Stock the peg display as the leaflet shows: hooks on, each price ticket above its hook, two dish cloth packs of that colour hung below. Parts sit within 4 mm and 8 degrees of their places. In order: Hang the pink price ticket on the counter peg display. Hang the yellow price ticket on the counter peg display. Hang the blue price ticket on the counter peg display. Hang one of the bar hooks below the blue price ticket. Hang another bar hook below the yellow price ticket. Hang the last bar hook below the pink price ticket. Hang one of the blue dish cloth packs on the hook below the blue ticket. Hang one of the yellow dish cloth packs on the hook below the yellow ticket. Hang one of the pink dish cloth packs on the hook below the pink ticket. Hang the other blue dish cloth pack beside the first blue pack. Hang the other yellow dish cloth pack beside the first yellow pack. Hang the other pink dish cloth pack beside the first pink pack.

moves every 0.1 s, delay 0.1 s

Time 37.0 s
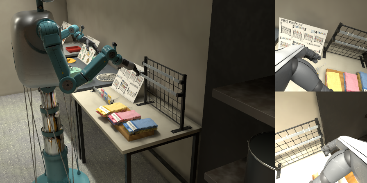C522 R487641679497567574595525481096t515488623i521606624m504606625e408644624 L420639789539560431441459431096t515512623i521394624m504394625e319628812

hold
R500501500 L500501500
R500505500e500504499 L500505500e500505500
R500510500e500510499 L500510500e500510500
R500515500e501515498 L500515500e500515501
R500518500e501519498 L500518500e500518501
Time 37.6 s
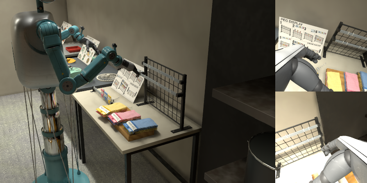C522 R487643679497567574595525481096t515488623i521606624m504606625e408646624 L420641789539560431441459431096t515512623i521394624m504394625e319630812

R500522500e500521499 L500522500e500521500
R500526500e498522499 L500526500e499523498
R500527500e498522499 L500527500e499523498
R500524500e500522499 L500524500e500522500
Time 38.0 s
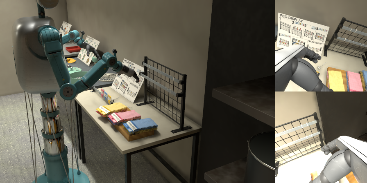C522 R487653679497567574595525481096t515488623i521606624m504606625e408654624 L420650789539560431441459431096t515512623i521394624m504394625e318639811

R500522500e501522499 L500521500e501521501
R500521500e501522499 L500521500e501521501
R500522500e501522499 L500522500e501521501
R500523500e501522499 L500523500e500522501
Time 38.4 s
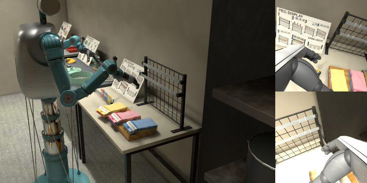C522 R487662679497567574595525481096t515488623i521606624m504606625e408664623 L420660789539560431441459431096t515512623i521394624m504394625e318648811

R500523500e501522499 L500523500e501522500
R500523500e501522499 L500523500e501522500
R500523500e501522499 L500523500e501522500
R500522500e502522499 L500522500e501522501
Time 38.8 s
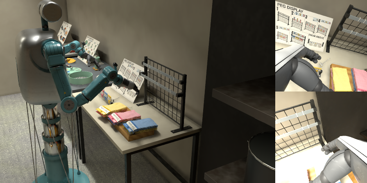C522 R487672679497567574595525481096t515488623i521606624m504606625e408673623 L420670789539560431441459431096t515512623i521394624m504394625e318658812

R500522500e502522499 L500522500e501522501
R500522500e502522500 L500522500e501522501
R500522500e501522500 L500522500e501522501
R500523500e501522499 L500524500e500522500
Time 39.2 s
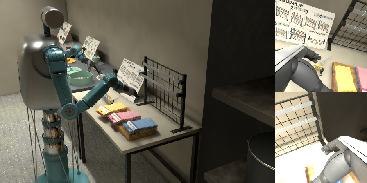C522 R487682678497567574595525481096t515488623i521606624m504606625e408683622 L421679789539560431441459431096t515512623i521394624m504394625e318667812

R500523500e501522499 L500523500e500522501
R500523500e502522499 L500522500e501522501
R500523500e501522499 L500523500e501522501
R500523500e501522499 L500523500e500522500
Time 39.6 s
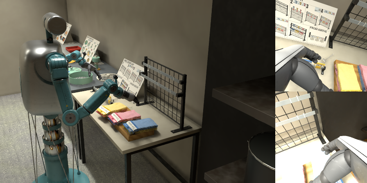C522 R487691679497567574595525481096t515488623i521606624m504606625e408693622 L421689789539560431441459431096t515512623i521394624m504394625e318676812

R500522500e501521499 L500522500e501522500
R500521500e502521498 L500521500e501521500
R500518500e503520498 L500518500e501520501
R500514500e505519497 L500514500e502518503
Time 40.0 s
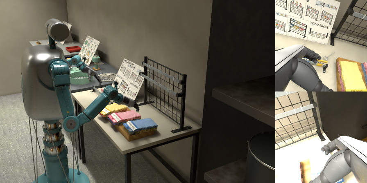C522 R487701679497567574595525481096t515488623i521606624m504606625e409702621 L421699789539560431441459431096t515512623i521394624m504394625e318686812

R500509500e504513497 L500509500e502513502
hold
hold
L499501500
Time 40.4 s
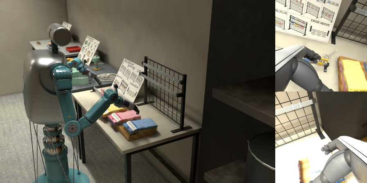C522 R487705679497567574595525481096t515488623i521606624m504606625e410708620 L421702789539560431441459431096t515512623i521394624m504394625e319691813

hold
hold
hold
L509511516506504499500t500497501i500503501m500504500
